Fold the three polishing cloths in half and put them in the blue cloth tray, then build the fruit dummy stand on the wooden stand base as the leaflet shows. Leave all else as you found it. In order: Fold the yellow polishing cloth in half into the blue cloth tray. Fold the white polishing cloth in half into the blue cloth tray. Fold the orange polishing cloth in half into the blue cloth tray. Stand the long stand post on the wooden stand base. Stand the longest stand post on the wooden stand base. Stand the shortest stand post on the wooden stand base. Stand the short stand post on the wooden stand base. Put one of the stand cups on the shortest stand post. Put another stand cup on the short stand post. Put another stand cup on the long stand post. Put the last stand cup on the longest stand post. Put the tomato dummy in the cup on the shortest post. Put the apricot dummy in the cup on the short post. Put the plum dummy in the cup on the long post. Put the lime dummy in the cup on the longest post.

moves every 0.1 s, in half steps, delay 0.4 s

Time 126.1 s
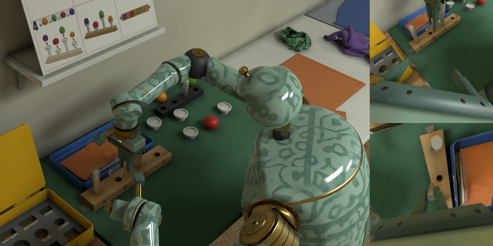C538 R471771542501600500425500566019e521711596 L481762492483567572597525499109e508754388

hold
hold
R500506500
R500512497
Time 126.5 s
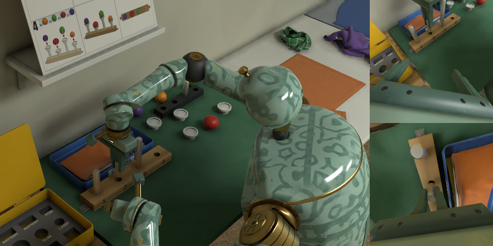C538 R467775545500600500425500566019e520714594 L481762492483567572597525499109e508754388

R500516497
R501514499
R501512501
R501512501
R501514501
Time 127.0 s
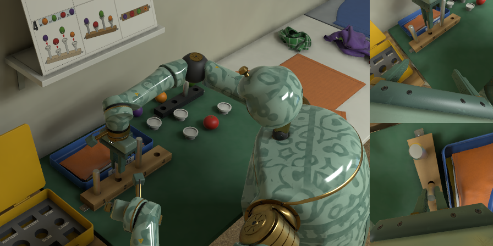C538 R466776545500600500425500566019e519714594 L481762492483567572597525499109e508754388

R501514499
R501514499
R501516499
R501516501
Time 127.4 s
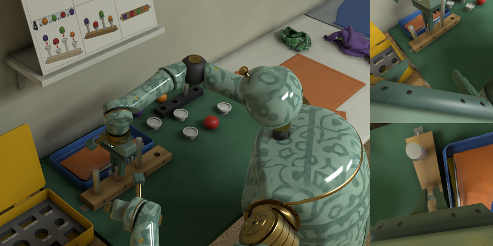C538 R466779545500600500425500566019e519716594 L481762492483567572597525499109e508754388

R501514501
R500514500
R501516499
R501518499
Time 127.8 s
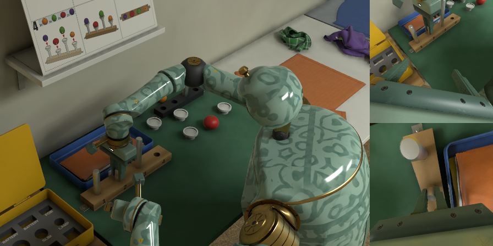C538 R466783545500600500425500566019e519718594 L481762492483567572597525499109e508754388

hold
hold
R501508501499500499513
R501500501499500499521
